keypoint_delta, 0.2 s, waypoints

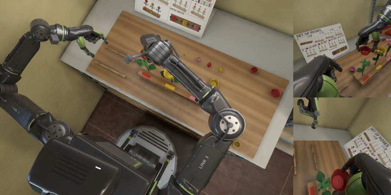R -105 778 365, -13 99 -3, -26 0 97, 32, tips 14 13 124, 15 77 125, 6 44 69, -10 41 61, -21 40 56. L -307 748 388, 40 84 -35, -73 7 -68, 45, tips 15 -6 124, 15 -87 126, 7 -44 74, -10 -40 66, -21 -40 59. Base. Camera 1017, -13 97 22, 99 14 0

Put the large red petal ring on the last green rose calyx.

R489505496497499514505499485t500503500i500497500m500500500r500500500l500500500 L500500500497500497503500503t500500500m500500499r500500500l500500500 B500500500
